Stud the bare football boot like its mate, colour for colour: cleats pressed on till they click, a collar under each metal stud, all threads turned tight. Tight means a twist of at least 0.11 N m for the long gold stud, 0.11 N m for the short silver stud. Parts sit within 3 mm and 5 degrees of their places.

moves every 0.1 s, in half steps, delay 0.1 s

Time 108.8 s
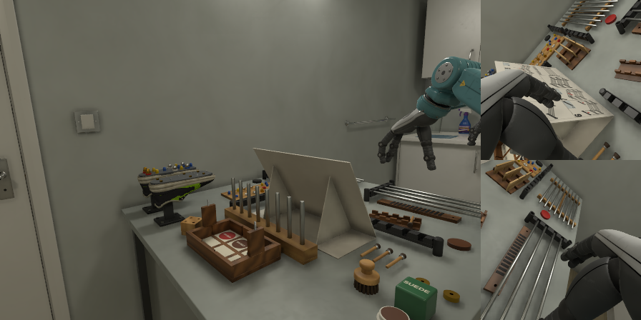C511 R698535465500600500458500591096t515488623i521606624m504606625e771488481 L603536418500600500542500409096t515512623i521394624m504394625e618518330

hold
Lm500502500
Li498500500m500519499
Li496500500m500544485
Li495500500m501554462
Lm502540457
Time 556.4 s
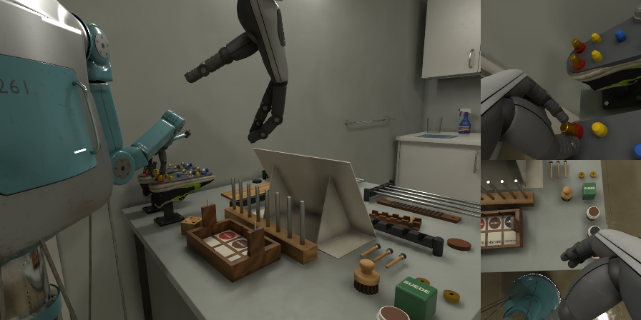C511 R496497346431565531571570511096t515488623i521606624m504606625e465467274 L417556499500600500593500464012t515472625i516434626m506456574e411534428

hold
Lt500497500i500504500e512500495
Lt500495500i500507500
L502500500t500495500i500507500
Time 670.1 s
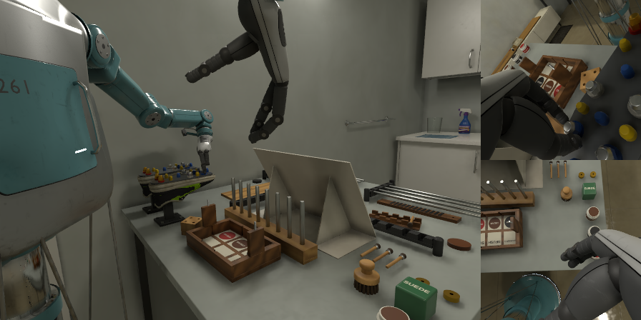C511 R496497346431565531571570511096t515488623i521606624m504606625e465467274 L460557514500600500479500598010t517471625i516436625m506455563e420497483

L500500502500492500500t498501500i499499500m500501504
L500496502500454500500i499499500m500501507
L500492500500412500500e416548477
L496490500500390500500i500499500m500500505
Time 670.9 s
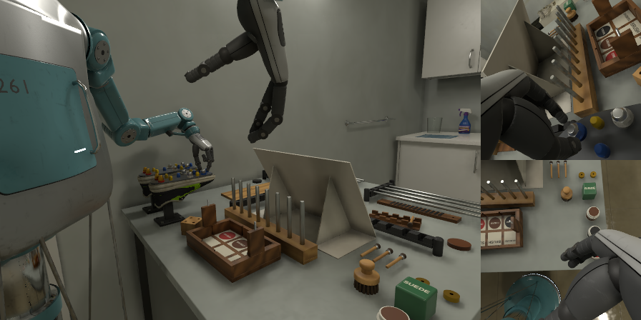C511 R496497346431565531571570511096t515488623i521606624m504606625e465467274 L460555515500600500409500540012t515473624i515434625m507457573e399513471

L500498500500384500500
L502498498500384498500e513556411
L502500498500386498500
L500500498500384500500e565542416
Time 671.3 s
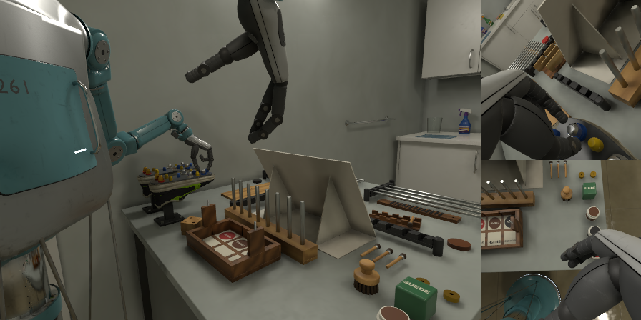C511 R496497346431565531571570511096t515488623i521606624m504606625e465467274 L459555515500600500409500459012t515473624i515434625m507457574e395525453

L500500498500384500500
L502500498500384500500
L502500498500384502500
L502500498500384502500
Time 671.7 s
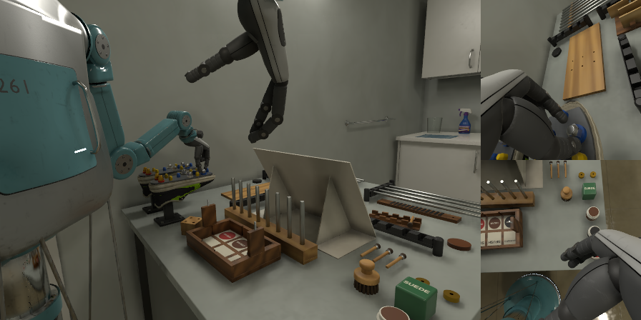C511 R496497346431565531571569511096t515488623i521606624m504606625e465467274 L459555515501600500469500405012t515473624i515434625m507457574e411532436

L504500498500384502500
L504502498498384502500e611466507
L504504498498384502500
L502508500498384502500
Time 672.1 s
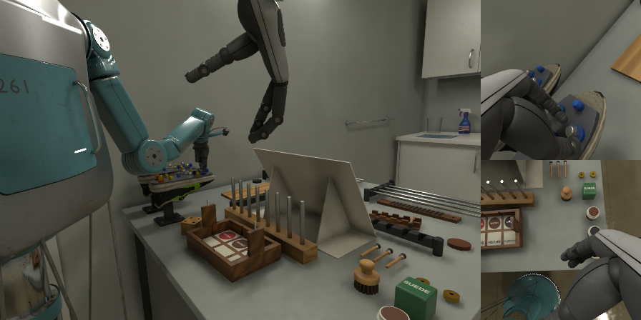C511 R496497346431565531571570511096t515488623i521606624m504606625e465467274 L459555514501600500550499413012t515473624i515434625m507457574e435528432

L502510500500392502500e594430542
L504506498500430502500e561448531
L504502498
hold
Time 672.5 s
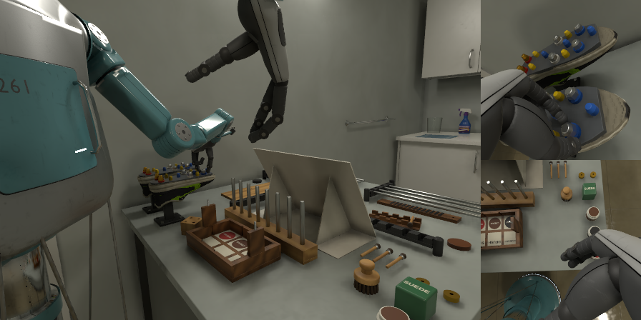C511 R496497346431565531571569511096t515488623i521606624m504606625e465467274 L459557514500600500594500467012t515473624i515434625m507457574e452517439

hold
hold
L500500500500482500500e523480506
L500500500500468500500t500497500i500502500
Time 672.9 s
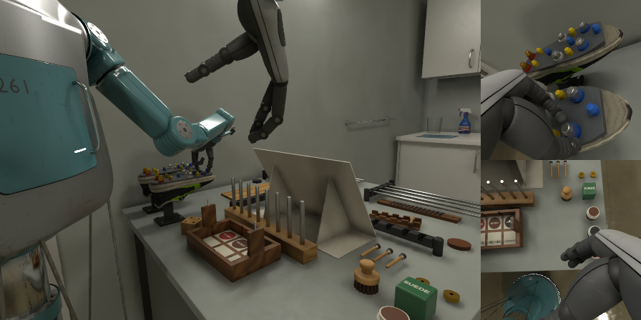C511 R496497346431565531571570511096t515488623i521606624m504606625e465467274 L459557514500600500595500469012t515473624i515434625m507457574e453516439

L500498500500476500500t500495500i500504500
Lt500495500
L500500500t500495500i500504500
Lt500496500i500504500
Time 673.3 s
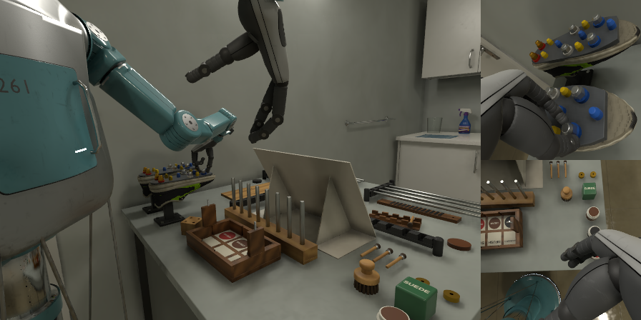C511 R496497346431565531571570511096t515488623i521606624m504606625e465467274 L459557514500600500599500483007t515469624i515437625m507457574e456512442

Lt500501500i501504500
Lt500496499i501504499
Lt501488496i502511496m500500498
Lt502480493i503518493m500500497
Lt502479492i503518492m500500497
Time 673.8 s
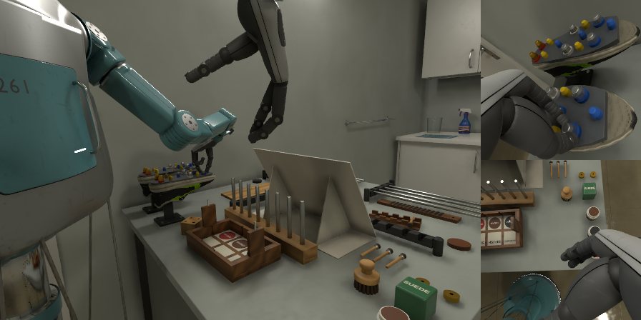C511 R496497346431565531571570511096t515488623i521606624m504606625e465467274 L459557514500600500599500483003t515466624i516440625m507457573e456512442

L500500500500508500500i503519493m500500497
L498500502500548500500m500500497
L498500502500592500500i503519493m500500497
L498500502500614500500m500500497
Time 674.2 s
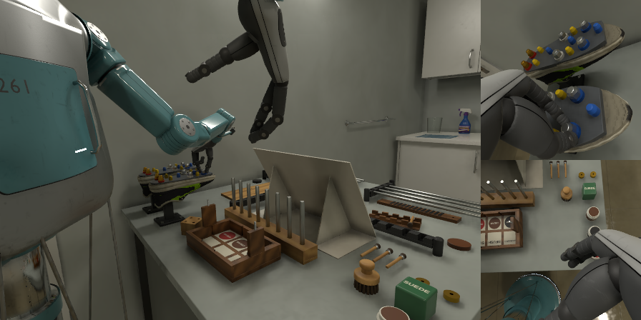C511 R496497346431565531571570511096t515488623i521606624m504606625e465467274 L459557514500600500592500462002t515465624i516440625m507457569e455515439

L498500502500620500500
L498500502500620500500m500500497
L498500504500620500500
L498500504500620500500m500500497
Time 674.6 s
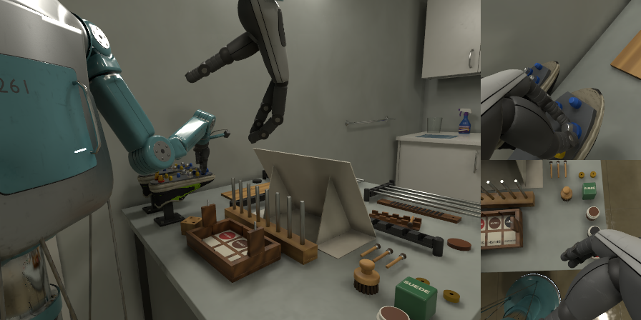C511 R496497346431565531571570511096t515488623i521606624m504606625e465467274 L459557514500600499532500405002t515466624i516440625m507457566e439527427

L500500504500622498500
L500500504500622498500
L502500504500620498500m500499499
L502500504500620498500
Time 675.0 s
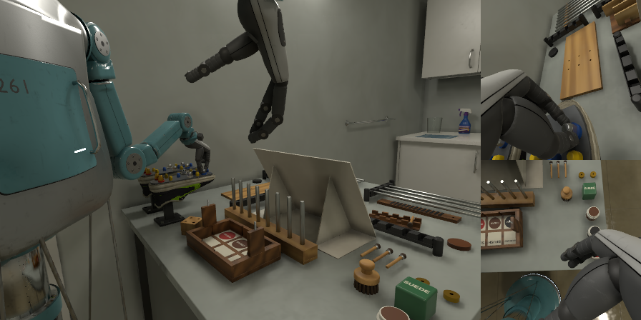C511 R496497346431565531571570511096t515488623i521606624m504606625e465467274 L459557514499600500448500415002t515466624i516441625m507457563e417532433

L502500504498620498500
L502500504498620498500
L502500504498622500500e479444606
L504500502498622500500
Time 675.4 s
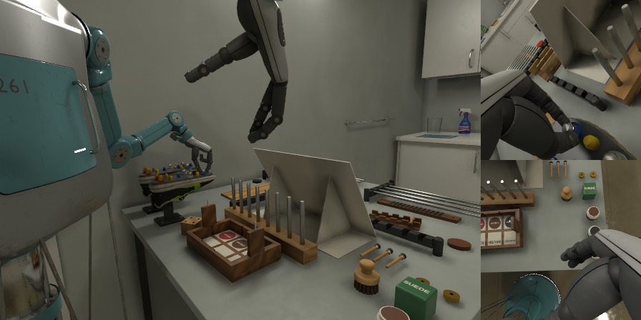C511 R496497346431565531571570511096t515488623i521606624m504606625e465467274 L459557514499600501401500484003t516466624i516441625m507456563e400526452

L504500502498620500500
L504500502498620498500
L504500500498620500500
L504500500498620500500
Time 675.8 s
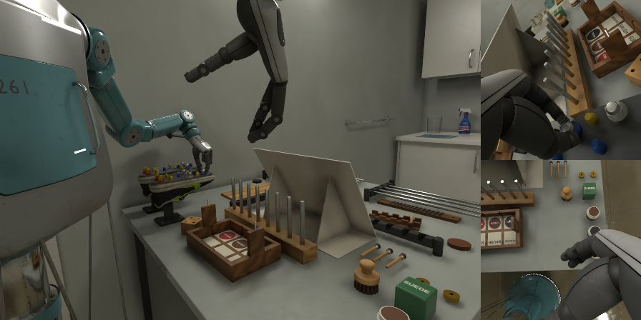C511 R495497346431565531571569511096t515488623i521606624m504606625e465467274 L459557514500600501425500566003t517466624i516441625m507456563e404512473

L504500500498612500500t500484495i502513495
L502498502498572500500t500494499i501504499
L500498502t499500500i500499500
Lt499501500i500499500
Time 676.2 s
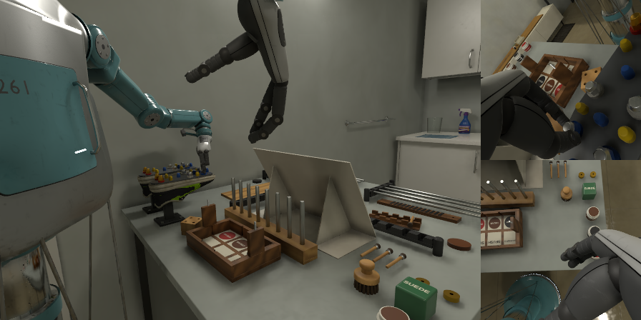C511 R496497346431565531571570511096t515488623i521606624m504606625e465467274 L460557514501600500479500598004t518467625i516440625m507456563e419497483

L500500500500500502500t498502500i499499500
Lt499502500i500498500
Lt499503500i500497500
hold
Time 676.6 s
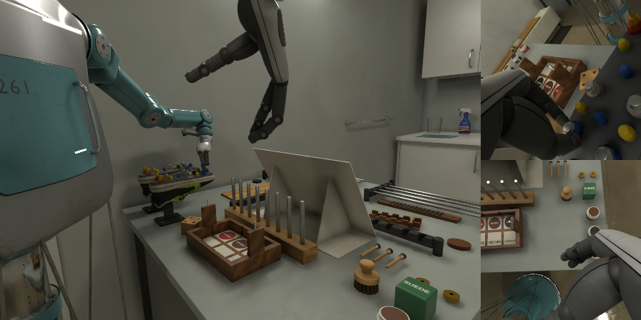C511 R496497346431565531571570511096t515488623i521606624m504606625e465467274 L460557514500600500480500598008t517470625i516438625m507456563e420497483

Lm500500502
Lt499501500i500499500m500501506
L500498500500492500500i500499500m500502507
L500496502500454500500m500502505
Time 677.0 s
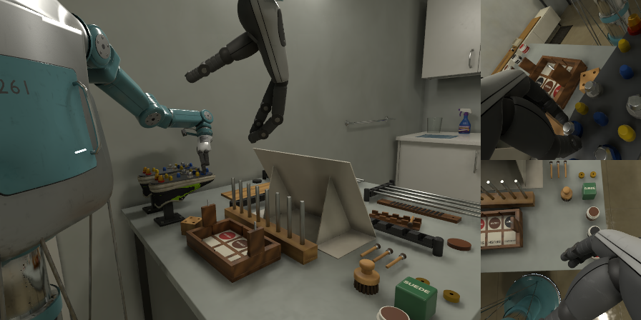C511 R496497346431565531571570511096t515488623i521606624m504606625e465467274 L460557514500600500479500598010t516472625i516435625m507457567e420497483

L500494500500412500500m499500505e418548475
L498492500500388500500m499499504
L496492502500384500500
L496496502500384498500t499500500
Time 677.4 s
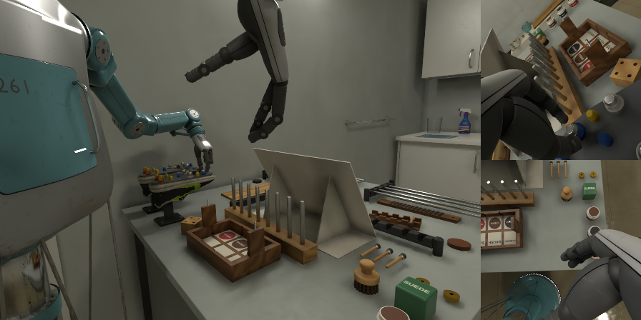C511 R496497346431565531571570511096t515488623i521606624m504606625e465467274 L460556514499600500426499567011t516472625i516435625m506457573e407505478

L498498502500384498500m500499501
L498500500500384500500e466566410
L500500498500384500500
L502498498500384498500
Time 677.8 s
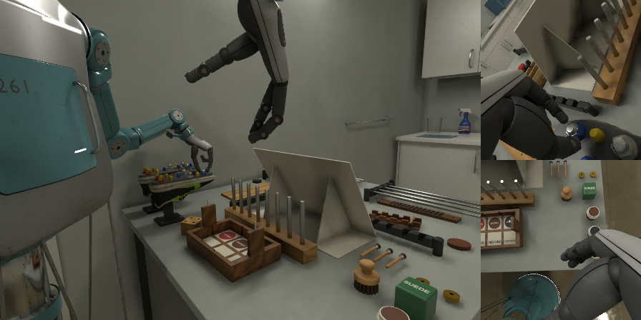C511 R496497346431565531571570511096t515488623i521606624m504606625e465467274 L459556515499600500401499489011t515472625i516435625m506456574e395519462

L502498500500384498500e539550412
L500500500500384500500
L500500498500384500500
L500500498500384500500
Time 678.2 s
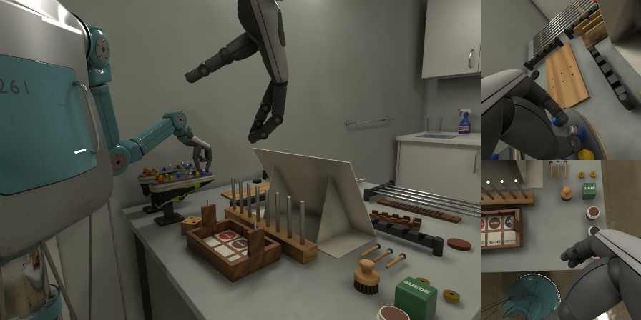C511 R496497346431565531571570511096t515488623i521606624m504606625e465467274 L459555515500600500441500419011t515472625i516435625m506456574e401530444

L502500498500384502500
L502500498500384502500
L502500498500384502500
L502502498498384502500
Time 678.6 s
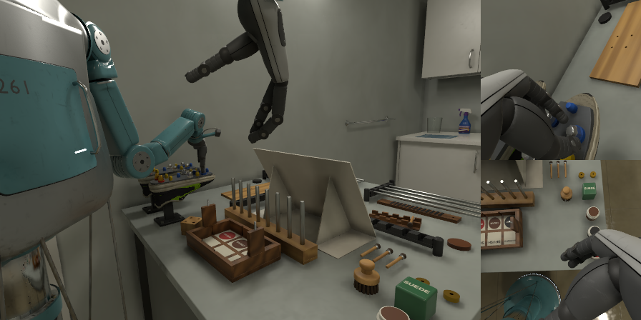C511 R496497346431565531571570511096t515488623i521606624m504606625e465467274 L459555514501600500521500402011t515472625i516435625m506456574e423532432

L502504500498384502500
L502508500498384502500
L502510500500392502500e588432547
L502508498500430502500e557450533
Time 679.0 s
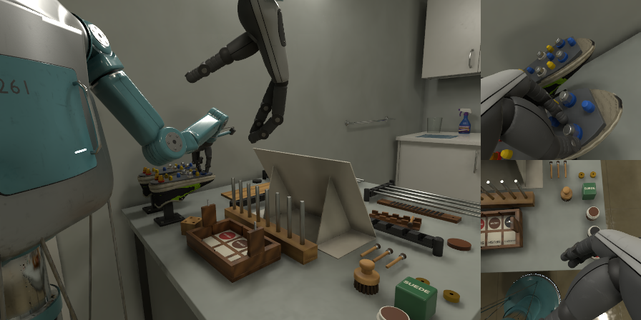C511 R496497346431565531571569511096t515488623i521606624m504606625e465467274 L459557514501600500586499450011t515472625i516435625m506456574e446523435

L502502498500472502500e523478514
hold
hold
hold
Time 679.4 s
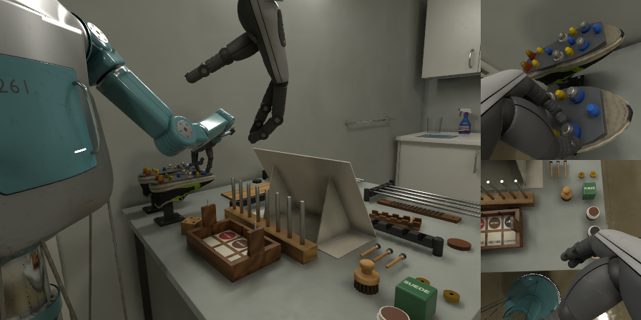C511 R496497346431565531571570511096t515488623i521606624m504606625e465467274 L459557514500600500595500469011t515472625i516435625m506456574e453516439

L502502500500484500500
L502502500500468500500t500496500i500502500e530468518
L500500500500474500500t500494500i500504500
Lt500494500i500504500
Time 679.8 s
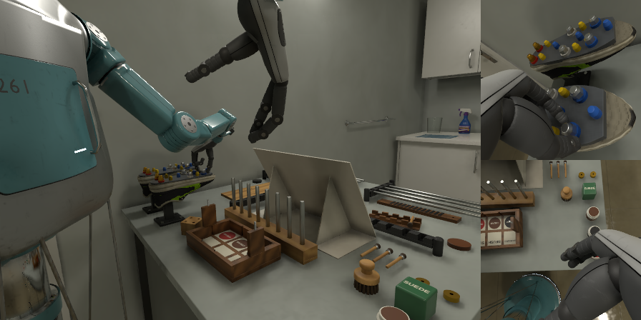C511 R496497346431565531571570511096t515488623i521606624m504606625e465467274 L459557514500600500598500483009t515470625i516435625m506456574e456513441

Lt500494500i500505500
Lt500498499i500501500
Lt501488496i501510497m500500499
Lt502477491i503520492m500500497
L500500500t503470487i505527487
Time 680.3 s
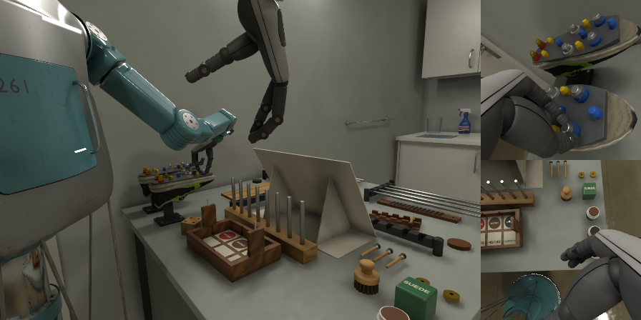C511 R496497346431565531571570511096t515488623i521606624m504606625e465467274 L459557514500600500599500484004t515466625i516439625m506456574e457512442

L500500500500506500500m500500497
L500500500500538500500t503471487i505527487m500500497
L498500502500572500500m500500497
L498500502500592500500m500500497
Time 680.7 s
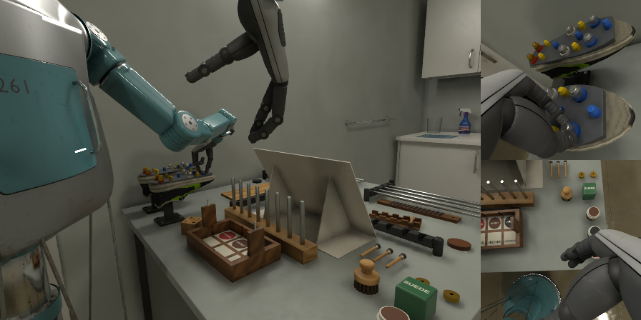C511 R496497346431565531571570511096t515488623i521606624m504606625e465467274 L459557514500600500597500474002t515465624i516440625m506456570e456514439

L498500502500596500500
L498500502500596500500t505471487m500500497
L498500504500596500500
L500500504500596500500m500500497
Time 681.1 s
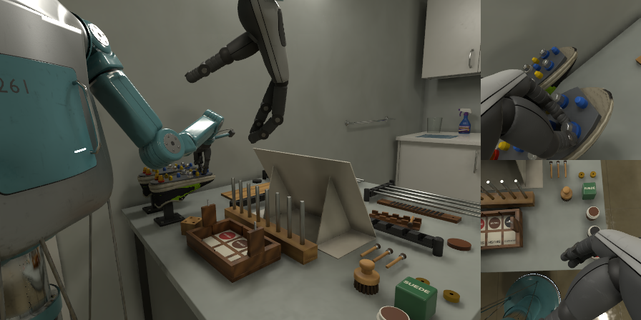C511 R496497346431565531571570511096t515488623i521606624m504606625e465467274 L459557514500600500559500419002t515465624i517440625m506456567e444525428

L500500504500594500500
L500500504500584498500
L502500504500574498500i504526488m500499498
L504500504500568498500
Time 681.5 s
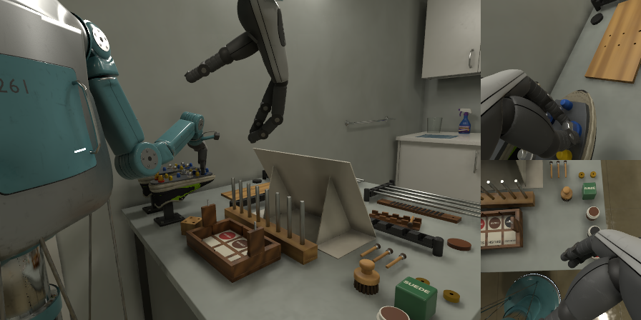C511 R496497346431565531571570511096t515488623i521606624m504606625e465467274 L459557514499600500498500400002t518465624i516440625m506456564e428531427

L504500504500568498500
L504500504498568498500t499471487
L506500503498568498500
L506500503498568498500t496471487
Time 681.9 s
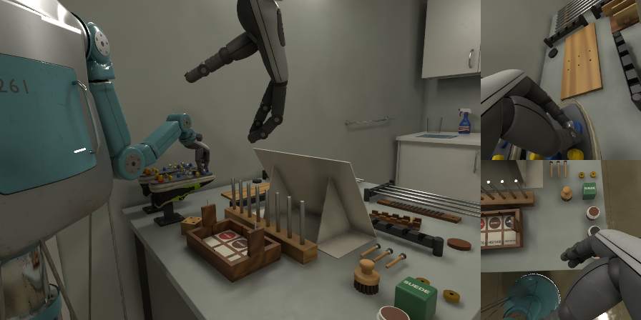C511 R496497346431565531571570511096t515488623i521606624m504606625e465467274 L458557514499600500451500413002t521465624i516440625m506455562e415532434

L506498501500564498500
L506498501500542498500
hold
L506498500498504498500t492471487i505526488
